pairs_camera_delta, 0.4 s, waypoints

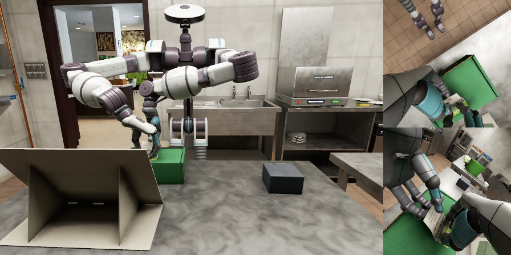R -188 108 874, -1 97 23, 100 1 -2, 20, tips 22 38 153, 30 78 155, 6 79 155. L -178 61 932, -2 69 -72, -3 -72 -69, 9, tips 21 -43 153, 30 -73 154, 5 -73 154. Base. Camera 453, -1 -96 -27

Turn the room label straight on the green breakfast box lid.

R: position x=+0 y=+0 z=+0 grip=+1 thumb thumb_x=+0 thumb_y=-1 thumb_z=+0 index index_x=+0 index_y=+1 index_z=+0 middle middle_x=+0 middle_y=+0 middle_z=+0 | L: position x=+0 y=-7 z=+19 grip=+26 thumb thumb_x=+0 thumb_y=+11 thumb_z=+0 index index_x=+0 index_y=-13 index_z=+0 middle middle_x=+1 middle_y=-16 middle_z=-1 | base forward=+0 left=+0 turn_left=+0.0
